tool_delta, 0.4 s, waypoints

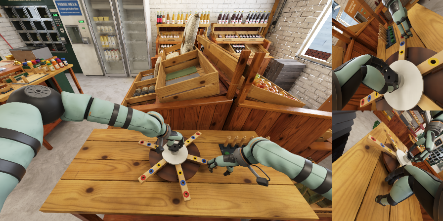R 220 522 252, 0 100 0, -95 0 32, 42, tips 13 12 105, 17 67 106, 4 67 105. L 40 476 341, -1 100 2, -92 0 -40, 30, tips 13 -18 104, 19 -61 105, 3 -60 105. Base. Head 1 32. Camera 1412, 0 61 79, 100 0 0

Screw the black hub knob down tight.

R500501500500500500501t500500500i500500500m500499500 L497501501501500582485t501475492i498518495m501511497 B500500500
